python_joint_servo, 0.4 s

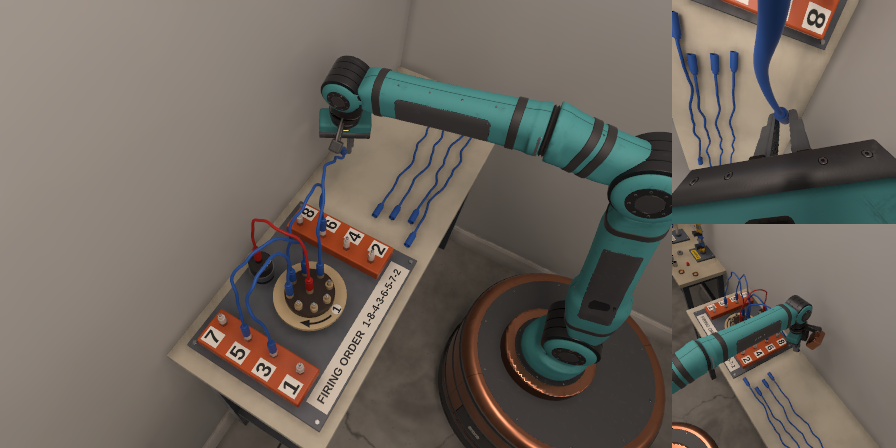R joints 16 8 89 -9 79 67, 720 -218 178, 3 -16 -99, 99 16 0, 15. Camera 625 523 1014, 8 -53 -84, -98 -17 2
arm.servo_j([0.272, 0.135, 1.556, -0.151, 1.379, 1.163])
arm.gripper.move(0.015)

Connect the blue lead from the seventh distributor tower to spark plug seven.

arm.servo_j([0.155, 0.115, 1.409, -0.092, 1.524, 0.806])
arm.gripper.move(0.000)
